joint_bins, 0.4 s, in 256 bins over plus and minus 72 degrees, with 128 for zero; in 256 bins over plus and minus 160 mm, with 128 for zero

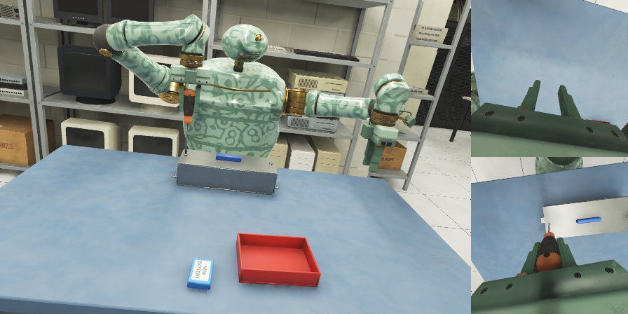R joints 142 37 -94 109 -97 120 -154, 427 -138 230, 1 0 -100, -12 99 0, 31. L joints 116 64 -81 92 151 -141 -6, 519 398 149, 0 0 -100, 100 -1 0, 36. Torso joints 205. Base. Camera 1380 -23 463, -93 4 -36, 0 99 12

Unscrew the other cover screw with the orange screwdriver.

127 128 130 126 126 132 188 0 128 128 128 128 128 128 128 84 128 128 128 128
